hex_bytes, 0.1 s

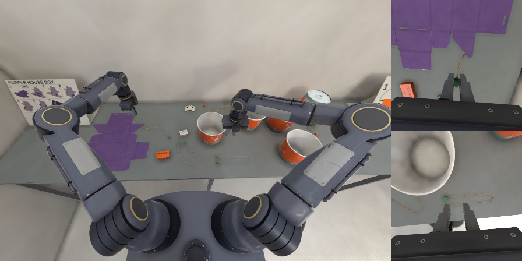R 178 585 396, 1 100 0, 100 -1 0, 25. L -359 604 556, 0 100 0, -1 0 100, 10. Base. Head 0 54. Camera 777, 0 81 58, 100 0 0

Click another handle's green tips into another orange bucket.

8566E980C8008007ABC68800800800800800800FFF800800800800800
